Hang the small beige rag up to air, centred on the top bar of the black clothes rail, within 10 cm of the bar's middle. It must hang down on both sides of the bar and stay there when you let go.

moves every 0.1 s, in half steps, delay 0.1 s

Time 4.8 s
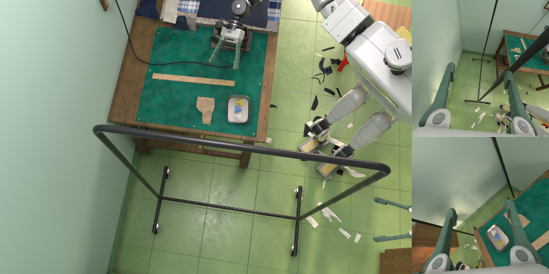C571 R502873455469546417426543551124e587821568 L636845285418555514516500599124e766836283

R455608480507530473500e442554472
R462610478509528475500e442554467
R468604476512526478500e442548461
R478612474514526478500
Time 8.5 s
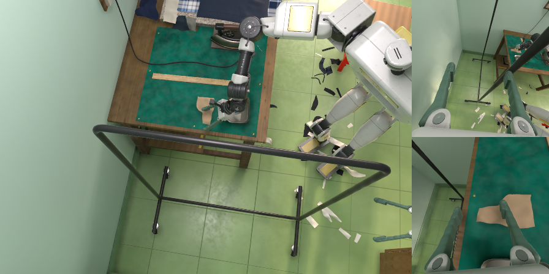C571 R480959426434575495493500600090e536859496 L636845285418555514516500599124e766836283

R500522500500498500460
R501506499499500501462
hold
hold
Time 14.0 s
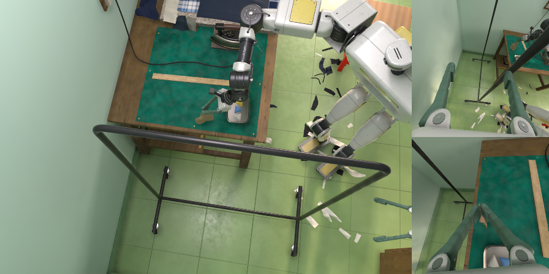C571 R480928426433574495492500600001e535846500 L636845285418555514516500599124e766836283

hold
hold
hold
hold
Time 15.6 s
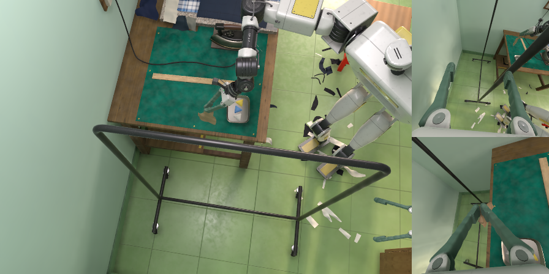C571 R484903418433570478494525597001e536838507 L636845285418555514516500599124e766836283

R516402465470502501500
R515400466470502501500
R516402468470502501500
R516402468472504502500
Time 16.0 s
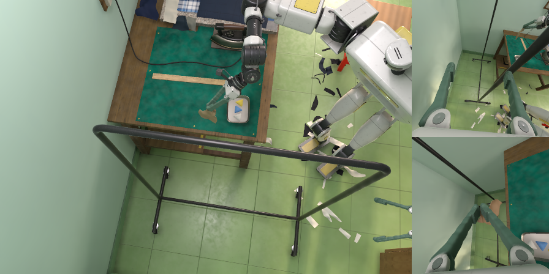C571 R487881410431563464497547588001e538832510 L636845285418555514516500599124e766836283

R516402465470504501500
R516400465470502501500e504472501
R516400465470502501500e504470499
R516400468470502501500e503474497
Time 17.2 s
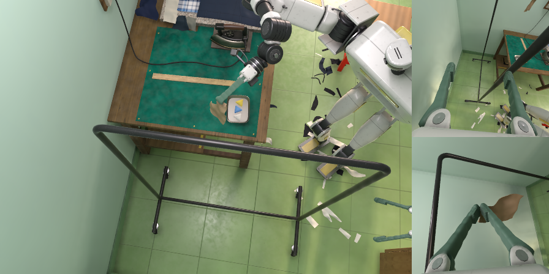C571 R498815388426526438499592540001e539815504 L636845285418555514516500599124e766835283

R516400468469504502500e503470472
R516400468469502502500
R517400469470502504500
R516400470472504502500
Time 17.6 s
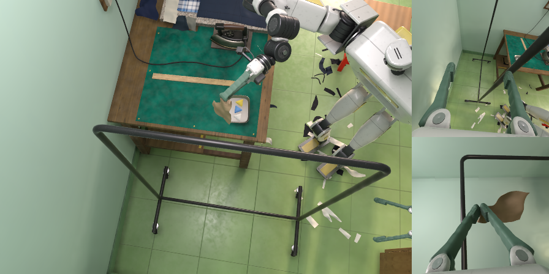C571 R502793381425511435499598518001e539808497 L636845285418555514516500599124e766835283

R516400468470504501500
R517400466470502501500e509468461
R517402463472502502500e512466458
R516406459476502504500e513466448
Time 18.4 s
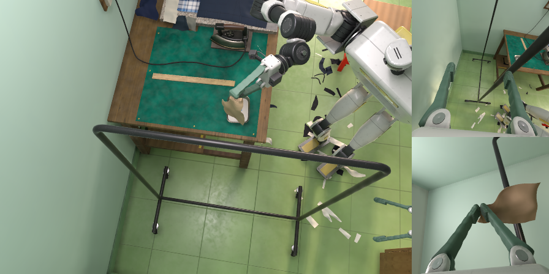C571 R508751362422488438498599484001e545792474 L636845285418555514516500599124e766835283

R511458451
R505472468
R502486484
hold
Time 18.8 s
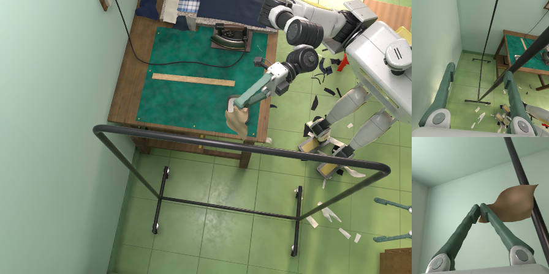C571 R511741351422488438498599483001e551786463 L636845285418555514516500599124e766836283

hold
hold
hold
R500500500
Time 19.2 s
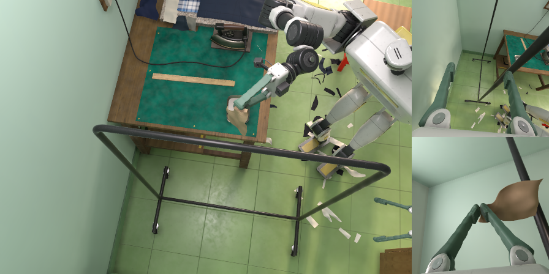C571 R511741350422487438497599483001e551786462 L636845285418555514516500599124e766836283

hold
hold
hold
hold
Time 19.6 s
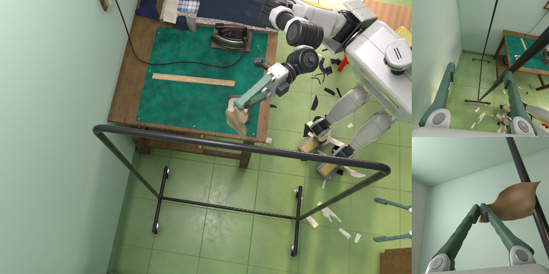C571 R511741350422487438497599483001e551786462 L636845285418555514516500599124e766836283

hold
hold
hold
hold
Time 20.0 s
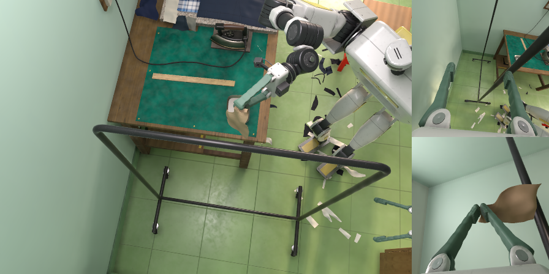C571 R511741350422487438497599483001e551786462 L636845285418555514516500599124e766836283

hold
hold
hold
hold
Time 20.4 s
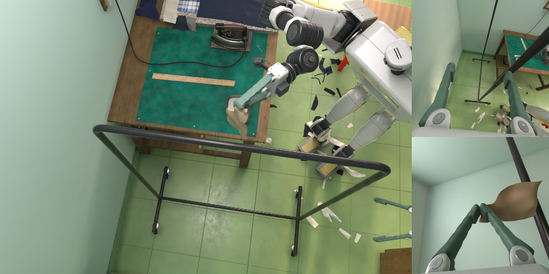C571 R511741350422487438497599483001e551786462 L636845285418555514516500599124e766836283

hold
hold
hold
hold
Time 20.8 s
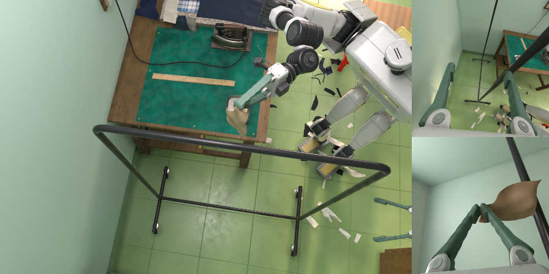C571 R511741350422487438497599483001e551786462 L636845285418555514516500599124e766836283

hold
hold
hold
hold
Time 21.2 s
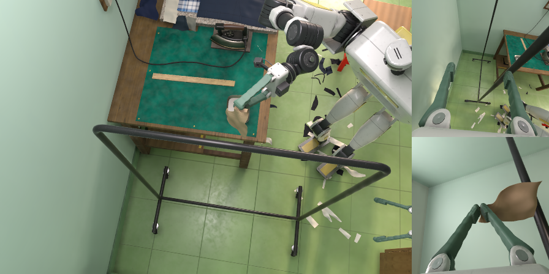C571 R511741350422487438497599483001e551786462 L636845285418555514516500599124e766836283

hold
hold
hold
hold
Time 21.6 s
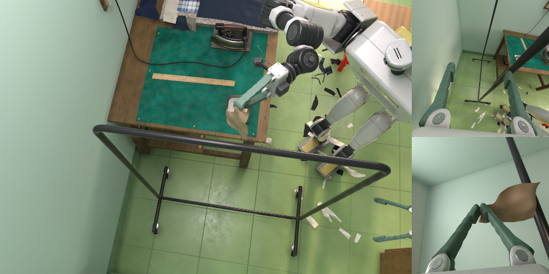C571 R511741350422487438497599483001e551786462 L636845285418555514516500599124e766836283

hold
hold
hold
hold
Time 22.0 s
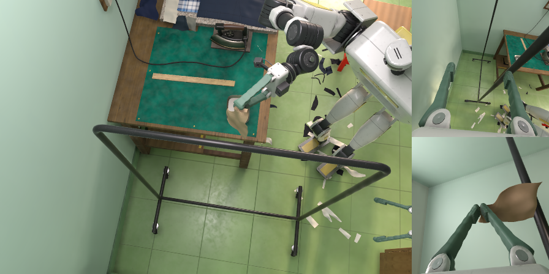C571 R511741350422487438497599483001e551786462 L636845285418555514516500599124e766836283

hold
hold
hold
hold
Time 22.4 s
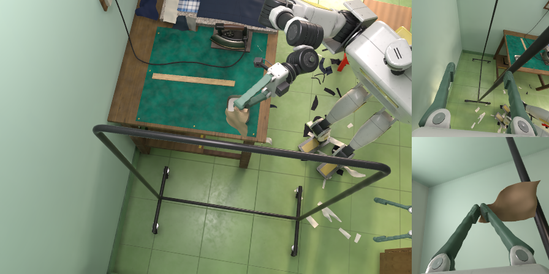C571 R511741350422487438497599483001e551786462 L636845285418555514516500599124e766836283

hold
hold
R497488480
R493476459
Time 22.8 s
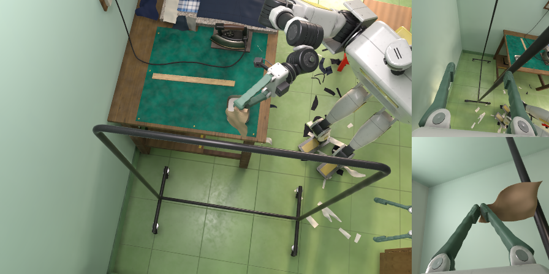C571 R511741350422487438497599483001e551786462 L636845285418555514516500599124e766836283

R492478438
R491488428
R490500426
R491514433e520500455
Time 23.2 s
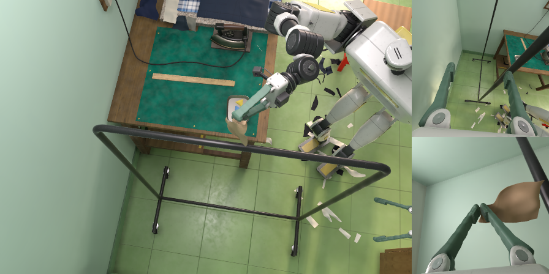C571 R509737338422488438498599484001e556783452 L636845285418555514516500599124e766835283

R493542459e499514482
R499566487
R498578513
R501574527
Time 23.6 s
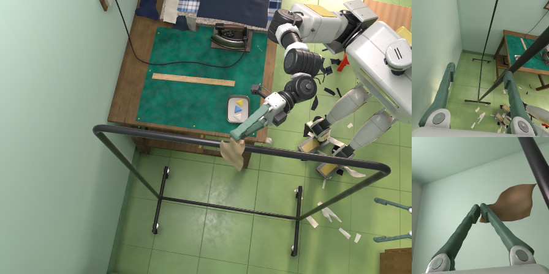C571 R508745329422487438497599483001e556787447 L636845284418555514516499599124e766836283

R504568538
R508560548497500500500
R509554555494500500500e467532552
R508552557494500500500e471530553
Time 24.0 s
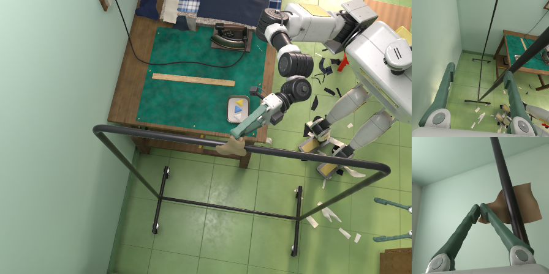C571 R509761337423486438497598482001e547796456 L636845285418555514516500599124e766836283

R506556555494500500500e471536548
R506558550494500500500e475538546
R504566533493500501500e480536542
R501570510493500501500e486526528
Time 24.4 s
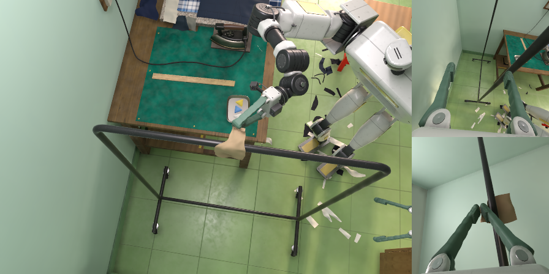C571 R511773349423483439497597477001e541803468 L636845285418555514516499599124e766836283

R499570484493500501500e494508508
R495564466493500501500e503490492
R495546463493500501500
R495528469
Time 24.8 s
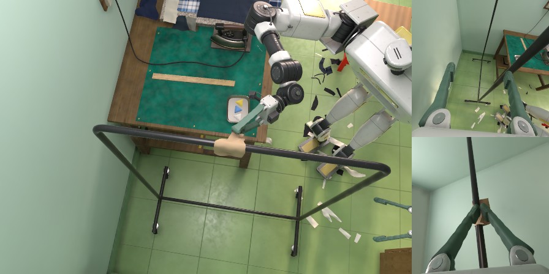C571 R510788347423479440496596472001e540806470 L636845285418555514516500599124e766836283

R497514483
R499504496
hold
hold
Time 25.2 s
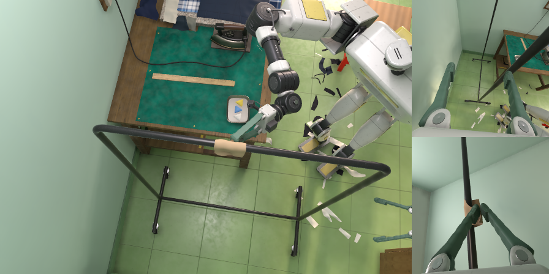C571 R510792343423477440495595470001e541804468 L636845285418555514516500599124e766836283

hold
R503486514
R505472531
R505464540501500499500
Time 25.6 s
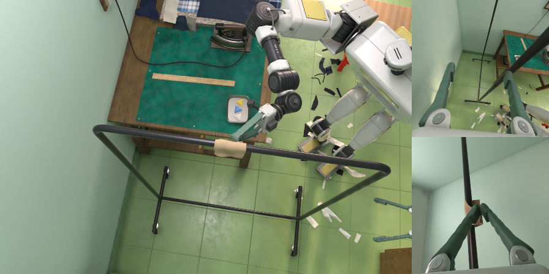C571 R510791344423477440495595470001e540804469 L636845284418555514516499599124e766836283

R505458537
R503452523503500500500
R503446509503500500500e502492490
R501446499504502499500e510484482
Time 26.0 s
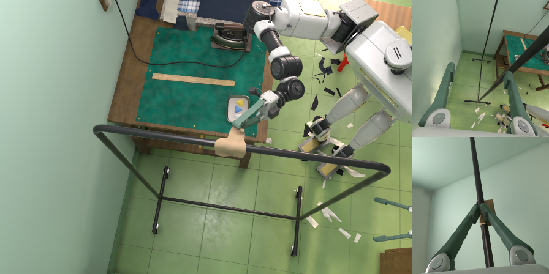C571 R511782351423479440496596472001e539808473 L636845285418555514516500599124e766836283

R499446493504502499500e512484478
R496452479e513478470
R495464466503500500500
R498482472
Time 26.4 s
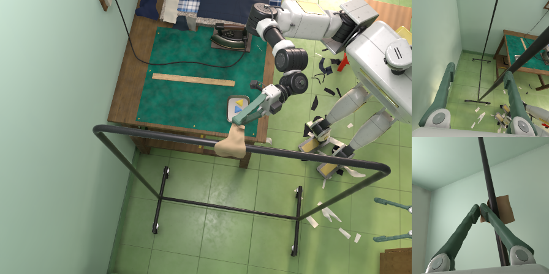C571 R510770349423481439497597474001e541804467 L636845285418555514516500599124e766836283

R499508487
R501528507499500501500
R503542520496500501500
R500552514
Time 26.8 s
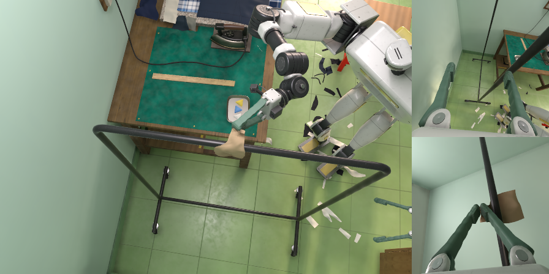C571 R510771346423481439496597475001e541803465 L636845284418555514516499599124e766836283

R500554497496500501500
R497554483494500500500
R496550476
R498538472497498500500
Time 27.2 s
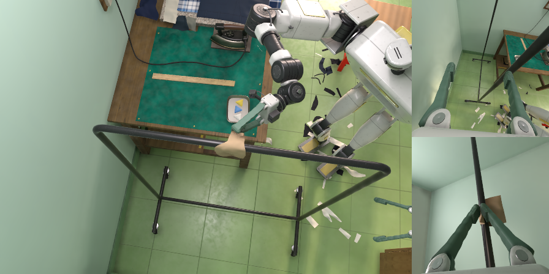C571 R510782346423479440496596471001e539807468 L636845285418555514516500599124e766835283

R496526473
R497512483499500501500
R499504493
hold
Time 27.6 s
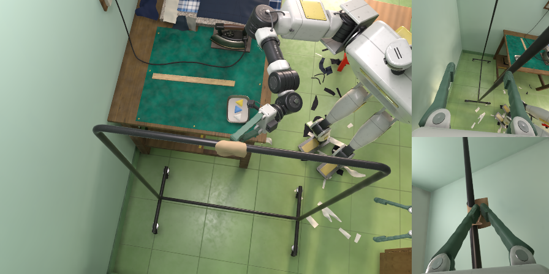C571 R509788341423477440495595470001e541805466 L636845285418555514516500599124e766835283

hold
hold
R500504503
R501510504500500500520
hold
